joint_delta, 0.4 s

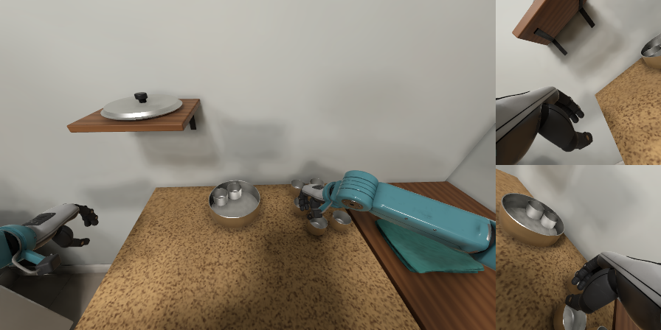R joints 67 53 -67 113 43 -67 49, 543 -216 870, 2 1 -100, 98 19 2, 21, tips 15 29 125, 21 65 126, 4 64 125. L joints 54 97 -62 137 24 -49 80, 459 388 932, 30 4 -95, -95 -12 -30, 31, tips 15 -24 124, 21 -70 126, 4 -70 125. Torso joints 253. Base. Head -3 35. Camera 178 -4 1324, 81 -4 -58, -5 -100 0

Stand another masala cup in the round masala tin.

R456584510551491537517499t500499500i500499500m500500500 L500500500500500499500499i500501500m500501500 E500500
